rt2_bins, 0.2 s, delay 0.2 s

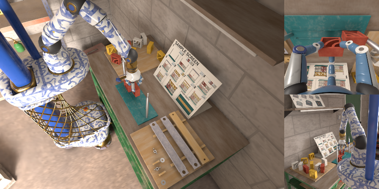R 406 -300 120, 5 0 -100, 50 87 2, 45, tips 0 -32 146, 28 17 147, -23 13 148. Base. Camera 116 -928 992, 28 51 -81, 88 -48 0

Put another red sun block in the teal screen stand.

0 126 128 125 128 128 128 201 128 128 128 128 128 128 128 128 128 128 128 128
